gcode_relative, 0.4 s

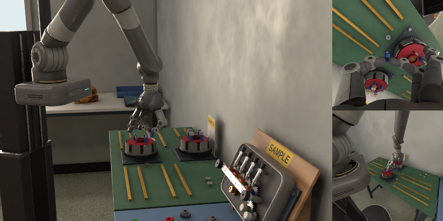R 446 125 148, 1 0 -100, -92 40 -1, 8, tips 0 -17 158, 30 100 174, 0 14 160, -30 100 174. Base. Camera 1012 -1365 594, -31 93 -22, 95 32 -1

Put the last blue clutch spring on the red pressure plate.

G91 G1 X-71.1 Y33.9 Z11.1 A0.1 B-0.3 C4.4 S0.0
